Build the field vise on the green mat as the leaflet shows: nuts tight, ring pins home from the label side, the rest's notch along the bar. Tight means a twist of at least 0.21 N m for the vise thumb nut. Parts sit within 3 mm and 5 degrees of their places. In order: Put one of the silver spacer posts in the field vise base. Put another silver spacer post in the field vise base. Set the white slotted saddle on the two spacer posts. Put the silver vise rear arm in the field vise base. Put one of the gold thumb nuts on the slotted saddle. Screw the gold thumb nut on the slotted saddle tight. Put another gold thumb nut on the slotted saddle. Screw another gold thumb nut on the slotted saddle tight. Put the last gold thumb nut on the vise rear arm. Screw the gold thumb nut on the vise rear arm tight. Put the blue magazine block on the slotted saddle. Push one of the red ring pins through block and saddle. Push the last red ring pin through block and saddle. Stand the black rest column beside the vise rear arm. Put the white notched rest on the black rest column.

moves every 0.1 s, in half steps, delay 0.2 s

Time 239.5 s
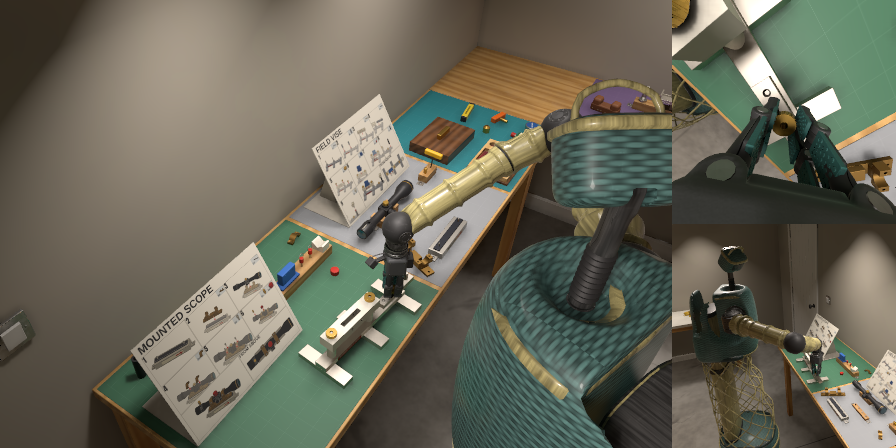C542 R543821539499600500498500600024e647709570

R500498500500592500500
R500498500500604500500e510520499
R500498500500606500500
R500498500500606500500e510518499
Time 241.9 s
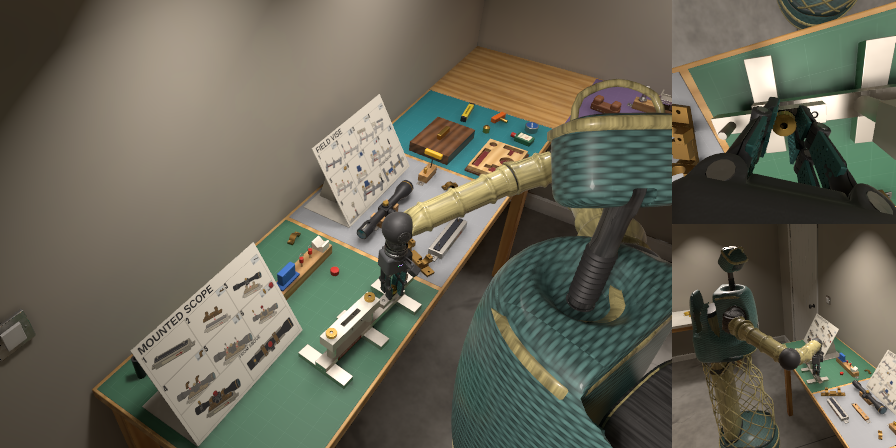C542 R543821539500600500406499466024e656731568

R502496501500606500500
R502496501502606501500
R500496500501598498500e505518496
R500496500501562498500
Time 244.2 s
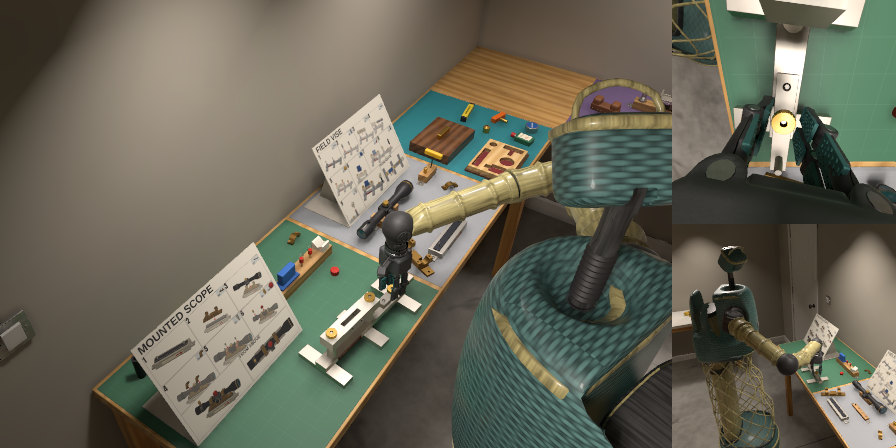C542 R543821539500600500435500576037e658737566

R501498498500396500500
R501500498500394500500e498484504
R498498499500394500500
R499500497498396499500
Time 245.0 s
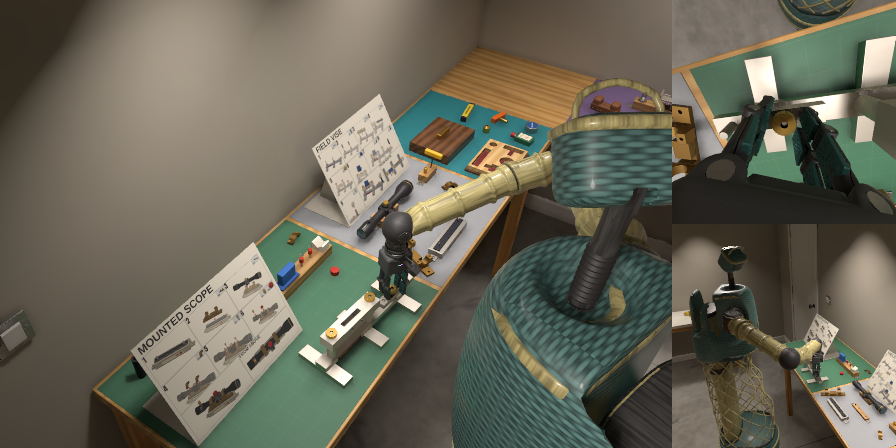C542 R543821539500600500419500441037e656728568

R499500497500396500500e492484502
R498498499500394500500
R501500498498394499500e492484502
R500498500500396500500
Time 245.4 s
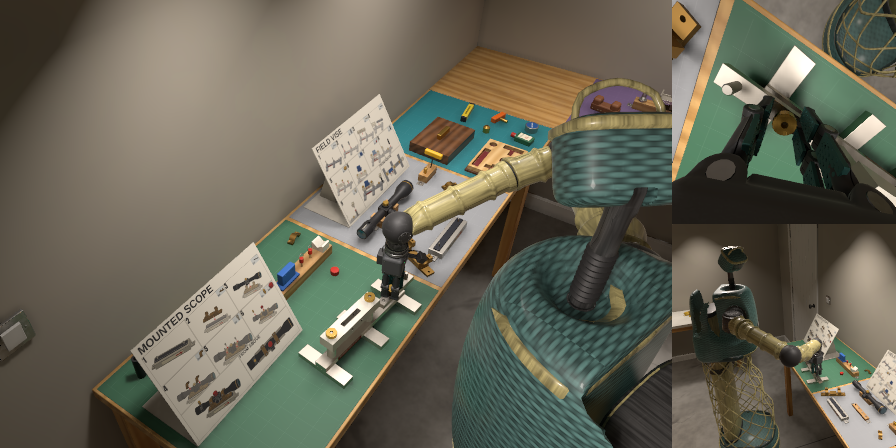C542 R543821539499600500485500401037e654724569

R500500500500396500500e490486501
R498498499500394500500
R498500499500394500500e492482502
R500500500501396498500e492484502
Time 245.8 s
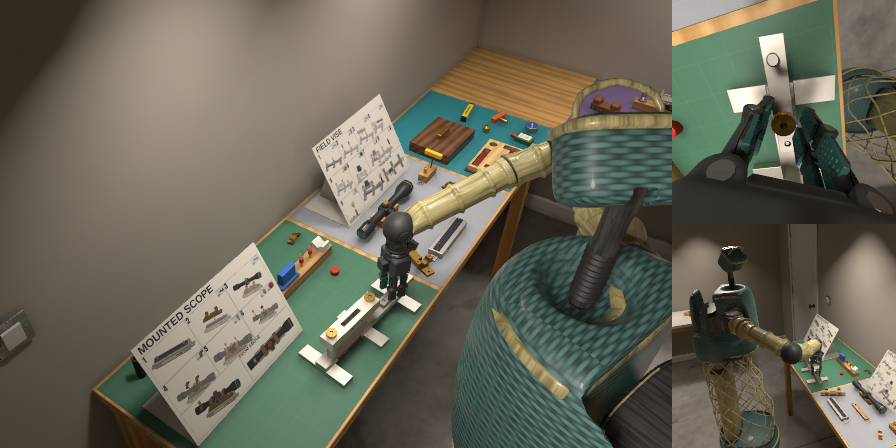C542 R543821539499600500560500420037e652720569

R500498500501396498500
R499498497498396499500e490484501
R499498497498394499500
R500500500500394500500e495484502
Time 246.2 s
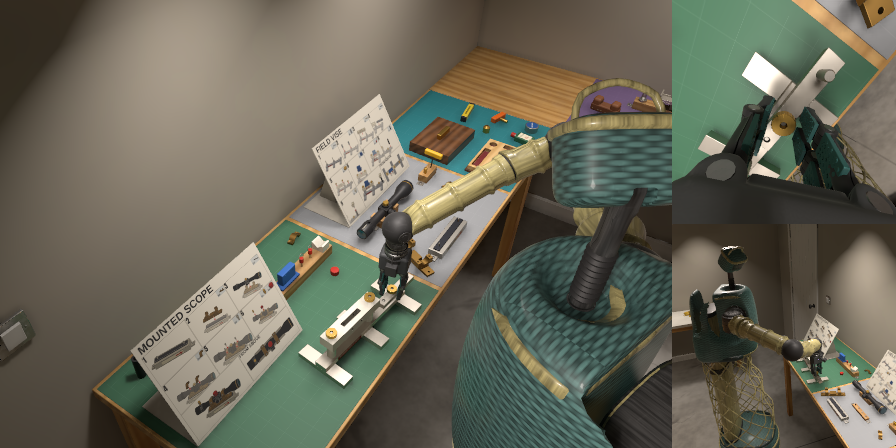C542 R543821540500600500599501486037e651717570

R498500499500394500500
R499500497500396500500e495486502
R498498499500396500500
R500500500500394500500e493486501
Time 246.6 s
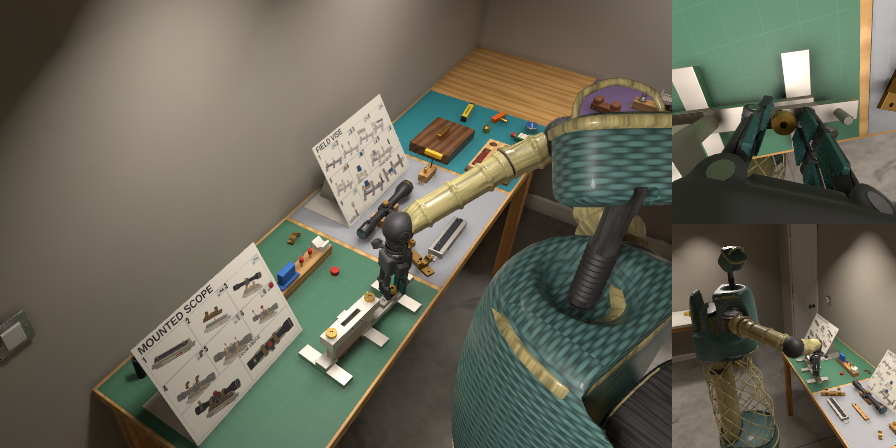C542 R543821539500600500585500552037e649714570

R500498500500394500500
R500498500500402500500e493484501
R500500500500440500500
R498500499500478500500
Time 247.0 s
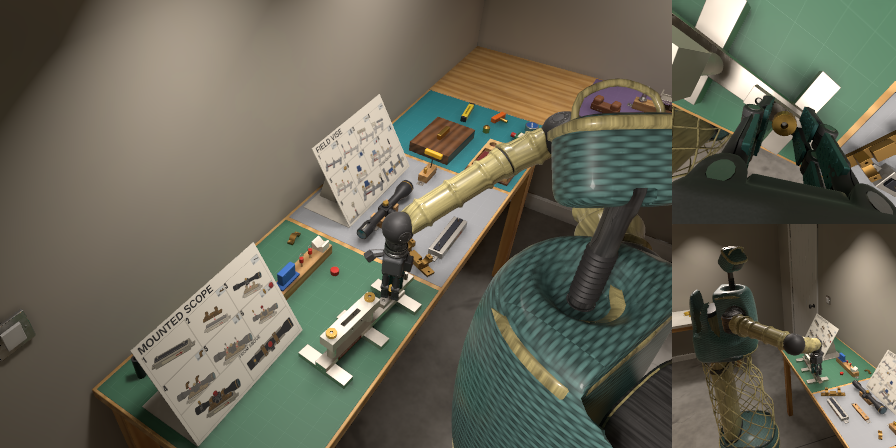C542 R543821539499600500523500597037e647710570

hold
R500498500500500500463
hold
hold
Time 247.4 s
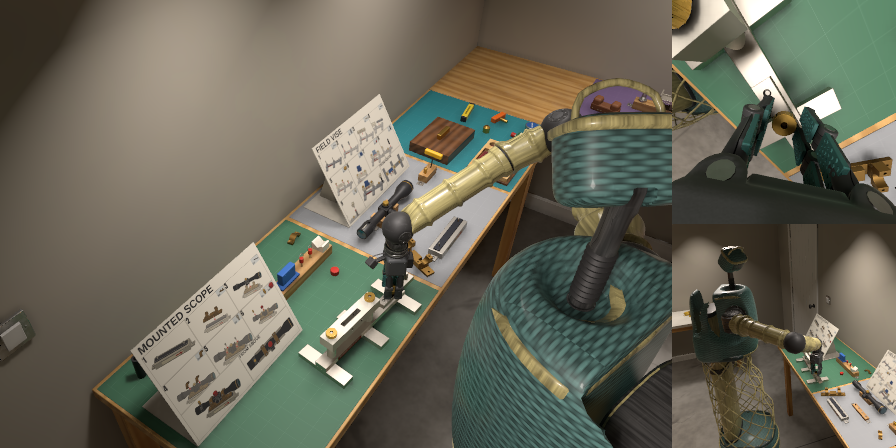C542 R543821539499600500496500600037e647709570

R499500497
R499500497501504498500
R499500497500516500500
R499500497500534500500
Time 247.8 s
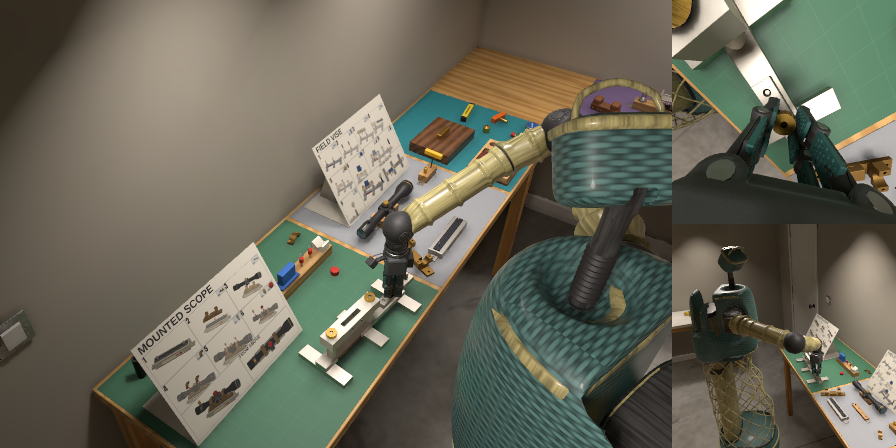C542 R543821540499600500496500600023e647709570

R499500497500564500500e507514499
R498500499500592500500
R500500500500604500500e510520499
R500500500500606500500
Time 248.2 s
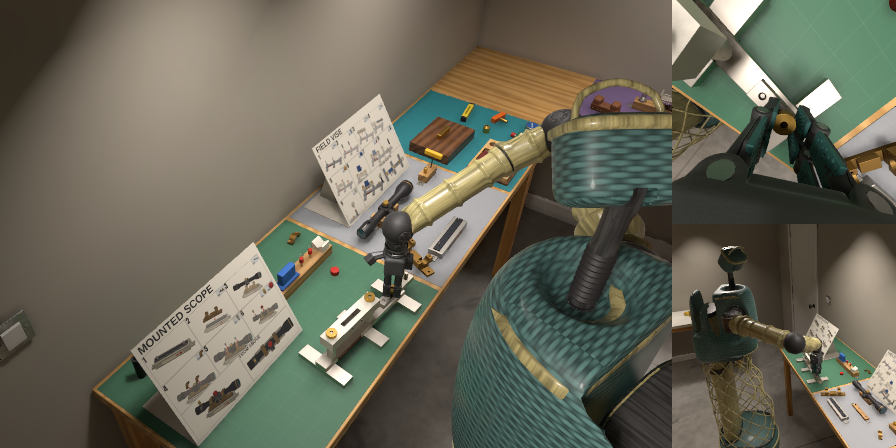C542 R543821539500600500531500595023e648711570

R500500500500608500500e510518499
R500500500500608500500
R500500500500606500500e510520499
R498500499500604500500
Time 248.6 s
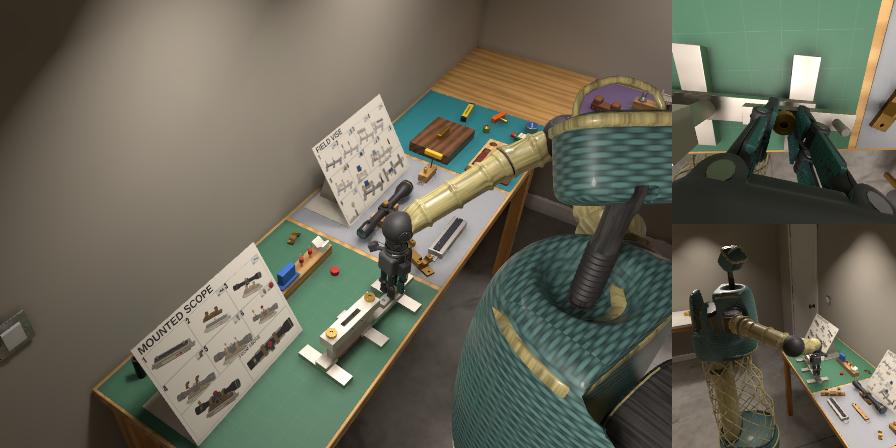C542 R543821539499600500590501544023e650715570

R500500500500606500500e508520498
R500500500500606500500
R500500500500606500500e508518498
R500500500501606498500
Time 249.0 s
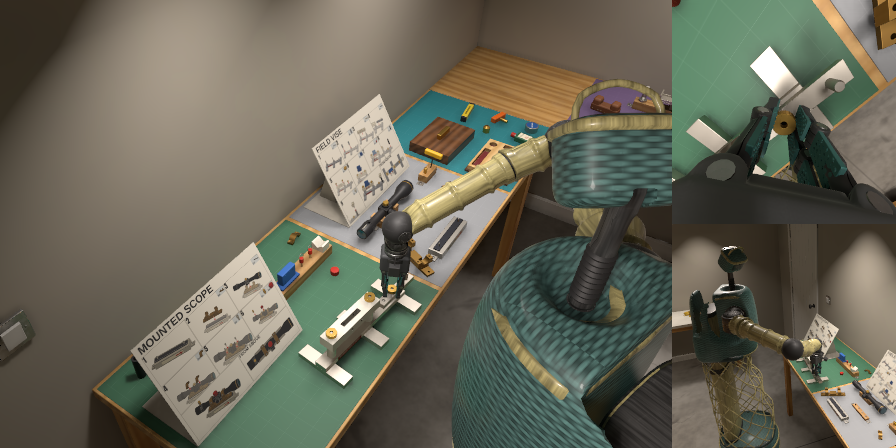C542 R543821539499600500597500477023e651718570

R500498500500606500500e506520497
R500498500500606500500
R500498500501606498500e508520498
R500498500500606500500
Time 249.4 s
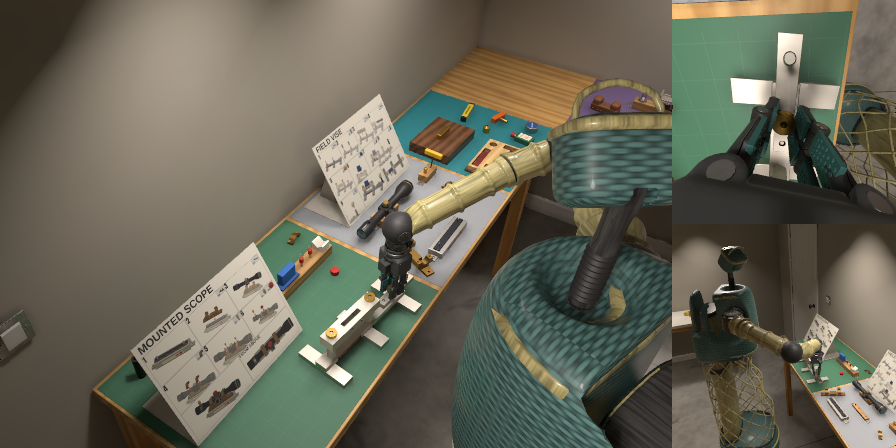C542 R543821539499600500552500415023e653721569

R500498500500604500500
R500498500501604498500e508518498
R500498500501606498500
R500498500500606500500
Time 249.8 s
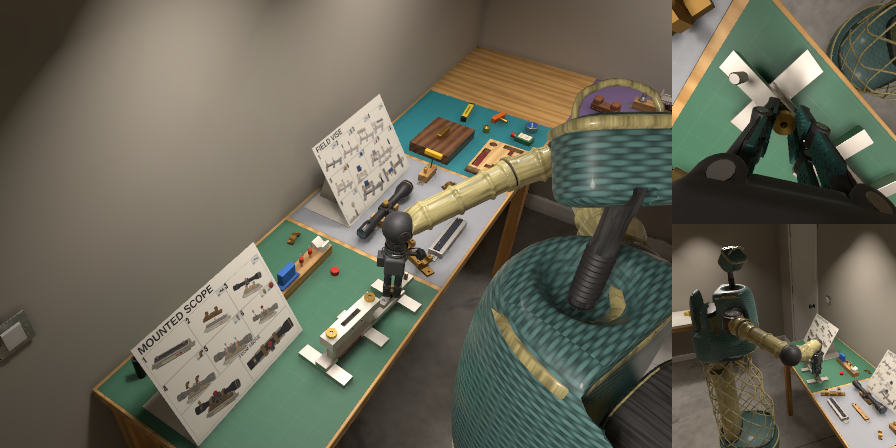C542 R543821539499600500467499406023e655726568

R500498500500606500500e506516497
R500498500501606498500
R500498500501606498500e509524496
R500498500501606498500
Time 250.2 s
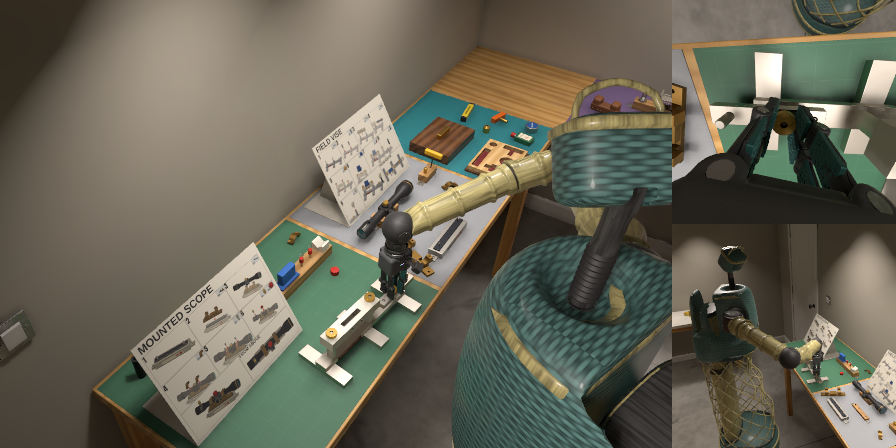C542 R543821539499600499414499449023e656729568

R500498500503604499500
R500498500503604499500e505520496
R500498500500606500500
R500498500500600500500
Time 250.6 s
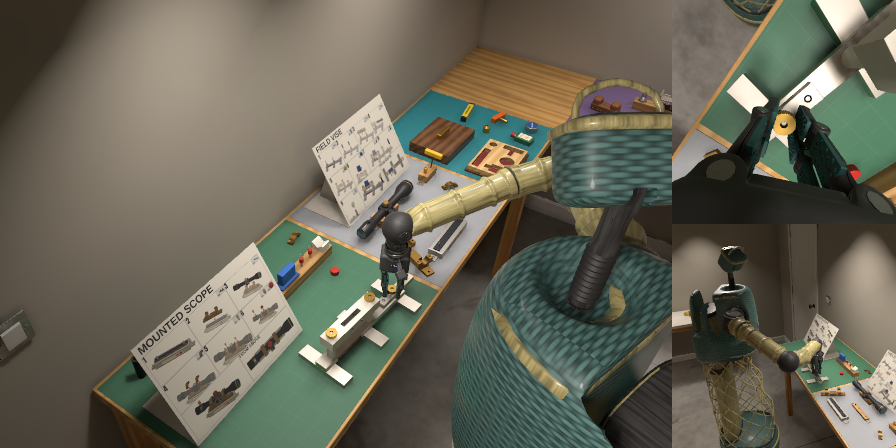C542 R543821539499600500403499525023e657733567

R500498500500562500500
hold
hold
R500498500500500500500
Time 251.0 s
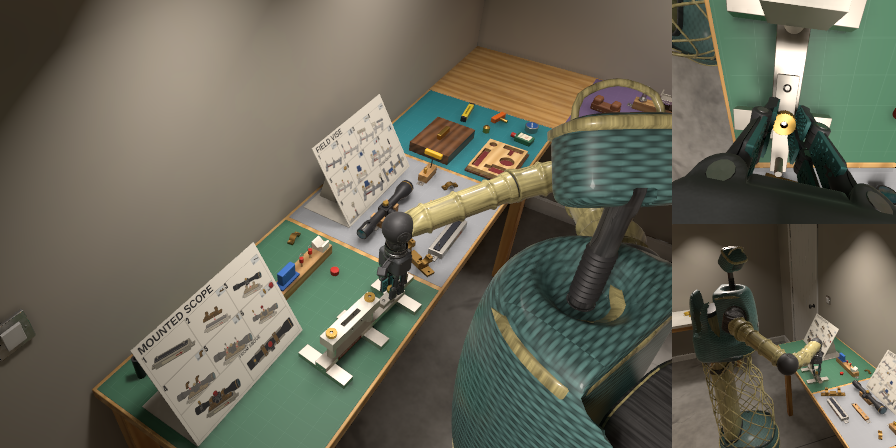C542 R543821539499600500439500579023e658737566

hold
R500498500500500500514
R500498500500498500500
R500498500500494500500
R501500498500482500500
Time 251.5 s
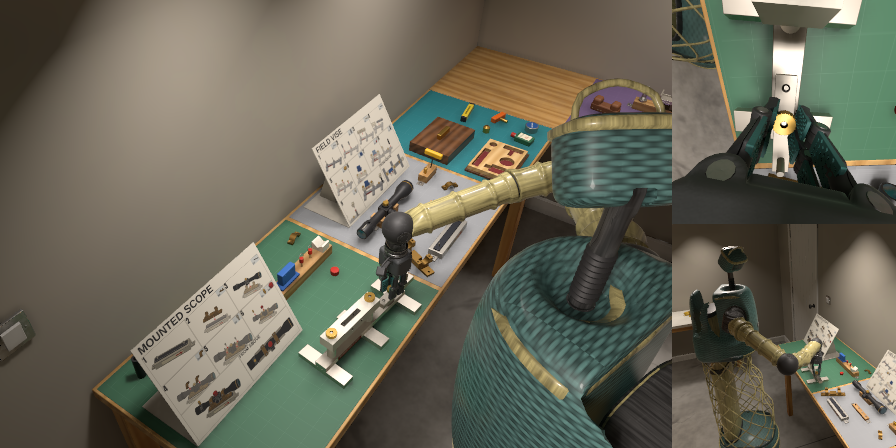C542 R543821539499600500440500580027e658737566

R501500498500464500500
R498498499500434500500e496490503
R498498499500408500500
R499500497501398498500e495486504
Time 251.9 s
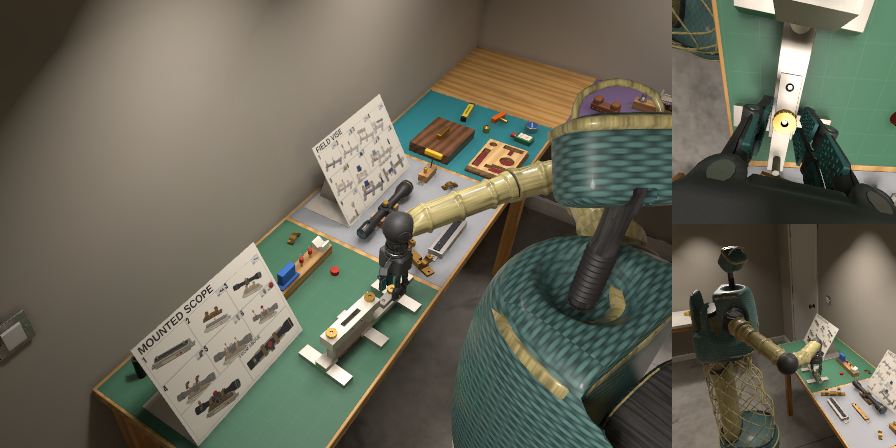C542 R543821540499600500425500566037e658735566

R501500498501396498500
R501500498500394500500
R498500499498394499500e495482504
R498498499498396499500
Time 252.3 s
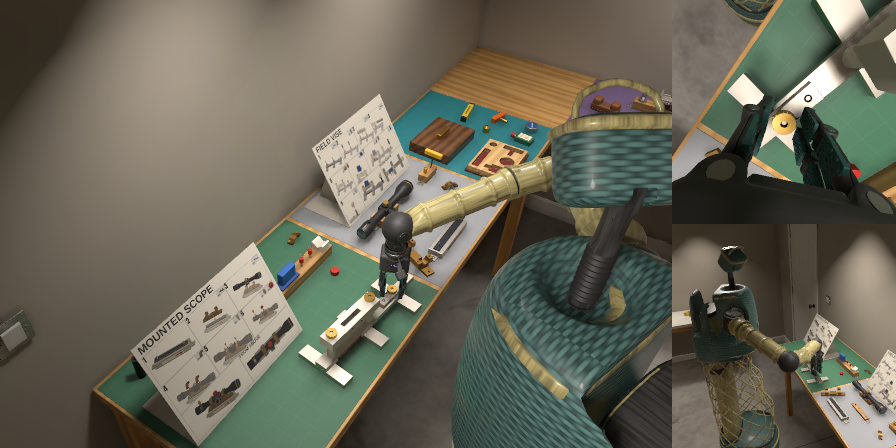C542 R543821539500600500400500506037e657732567

R500500500500396500500
R500498500500394500500e494482503
R498498499500394500500
R498500499500396500500e494484503
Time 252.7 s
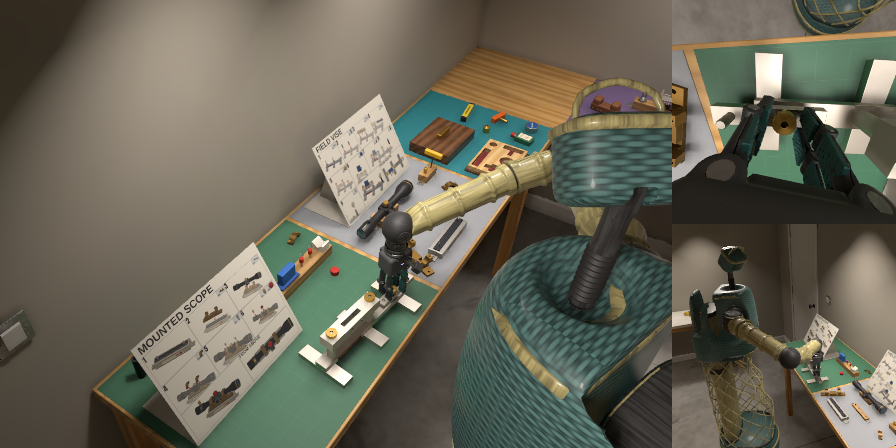C542 R543821539500600500426500433037e656728568

R498498499500396500500
R501500498498394499500e496484503
R498498499500394500500
R501500498500396500500e492482502
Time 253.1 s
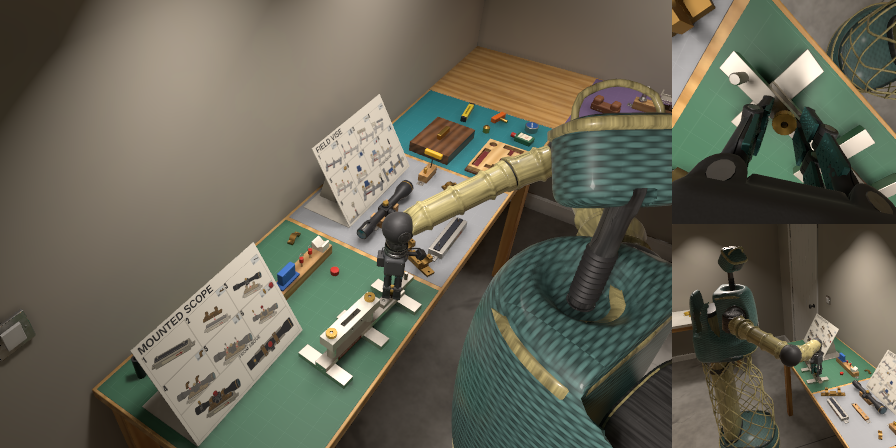C542 R543821539499600500495500400037e654724569

R498498499500396500500
R500498500501394498500e492484502
R500500500501394498500
R501500498498396499500e495486502
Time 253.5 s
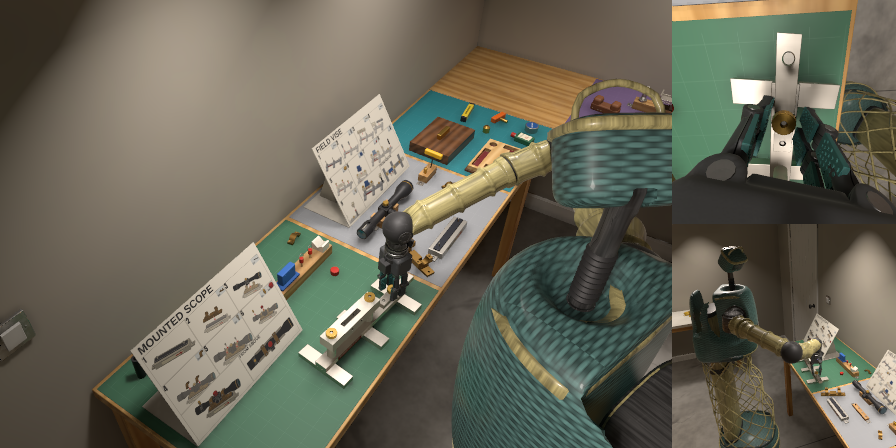C542 R543821539499600500574501433037e652719569

R498498499498396499500
R498500499500394500500e490484501
R498500499500394500500
R499500497500396500500e495484502
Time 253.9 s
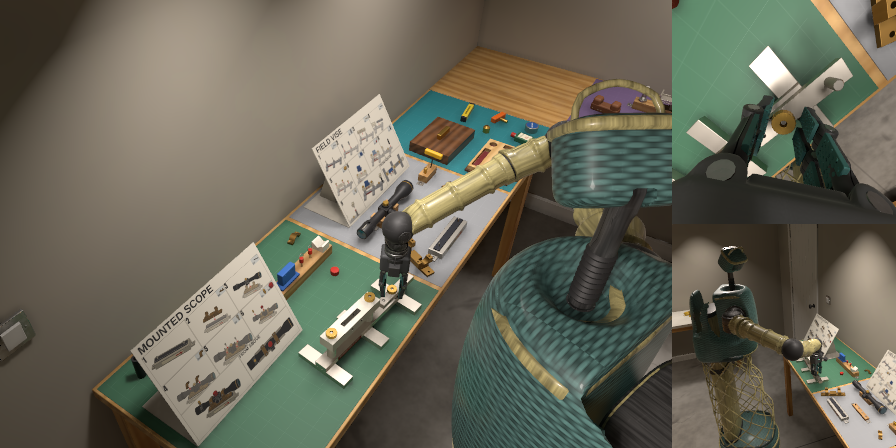C542 R543821539500600500600500495037e651717570

R500498500500396500500
R500498500500396500500e493486501
R500500500500394500500
R499500497500394500500e488484501
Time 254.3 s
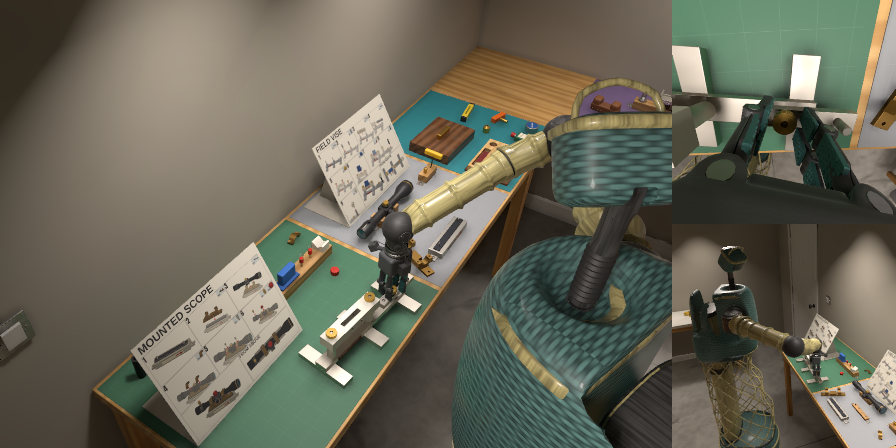C542 R543821539499600500574501568037e649713570

R498498499500402500500
R501500498501440498500
R500498500500478500500
hold
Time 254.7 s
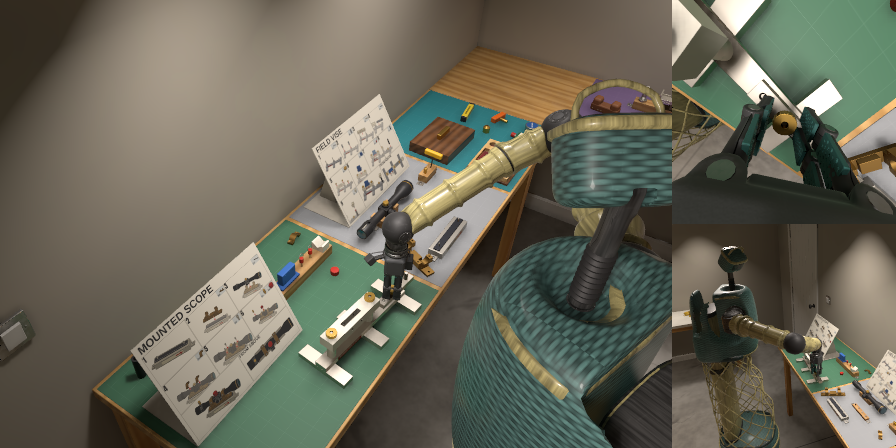C542 R543821539499600500506500600037e647709570

R500500500500500500463
hold
hold
hold
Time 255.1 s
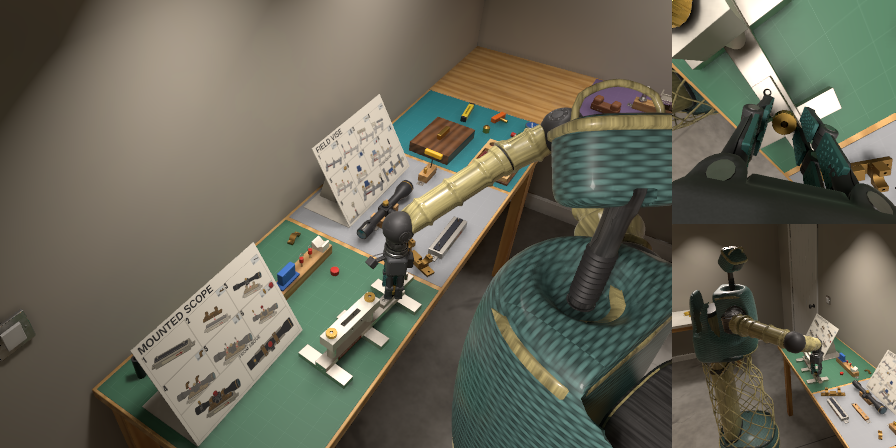C542 R543821540499600500496500600037e647708570

R499498497500504500500
R499498497500516500500e502508501
R499498497500534500500
R499498497500564500500
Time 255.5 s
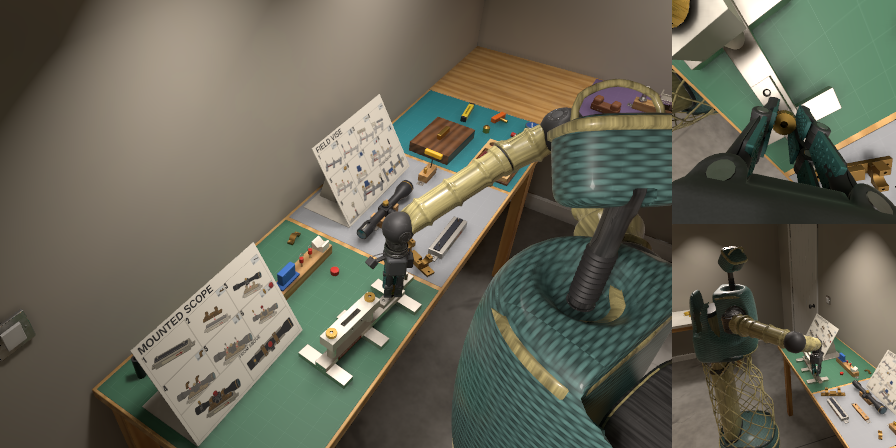C542 R543821540499600500497500600023e646708570

R498498499500592500500
R498498499500604500500e510522499
R498498499500606500500
R500498500500606500500e510518499
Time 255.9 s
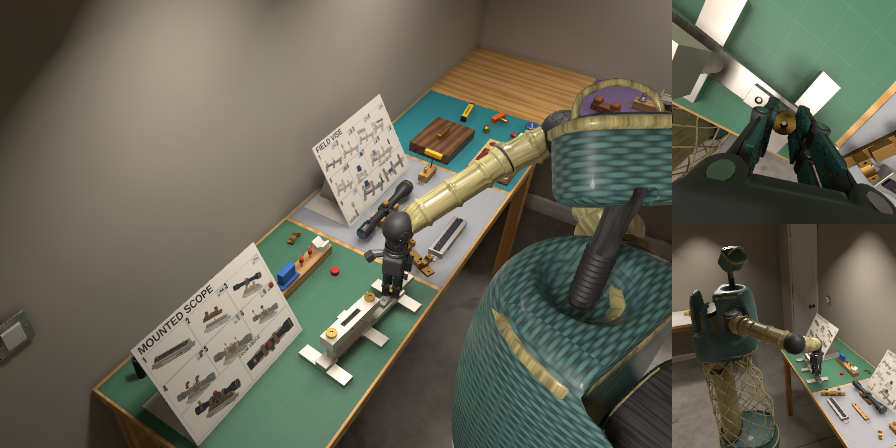C542 R543821540500600500540500591023e647710570

R500498500500606500500
R500498500500606500500e508520498
R500498500500606500500
R500498500500606500500e508520498
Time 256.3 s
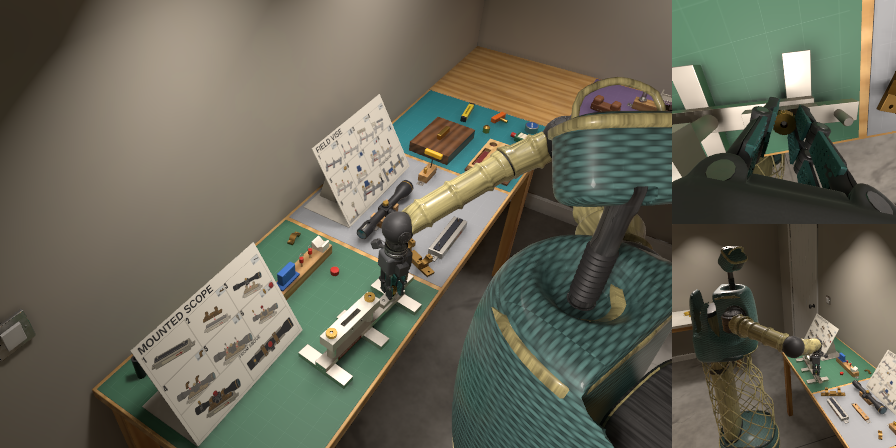C542 R543821539500600500596500526023e650715570

R500498500500606500500
R500498500500606500500e508518498
R500498500500606500500
R500498500500606500500e508518498
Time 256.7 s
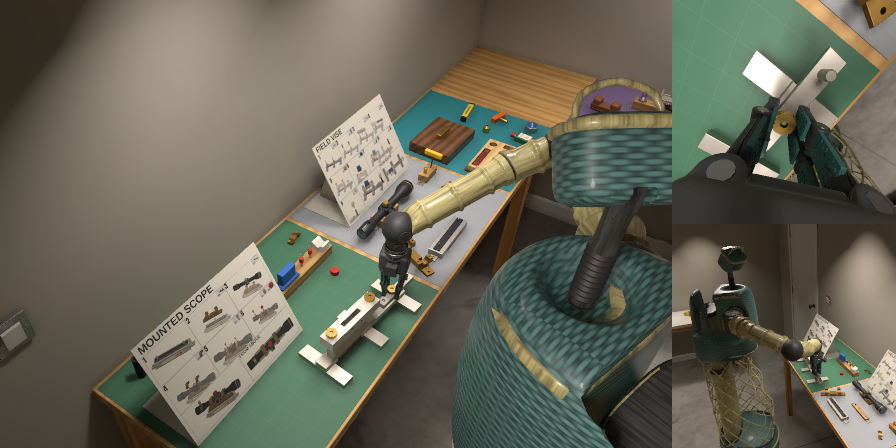C542 R543821539499600500586500450023e652719569

R500498500501606498500
R500498500501604498500e508520498
R500498500500604500500
R500498500502606501500e509522496
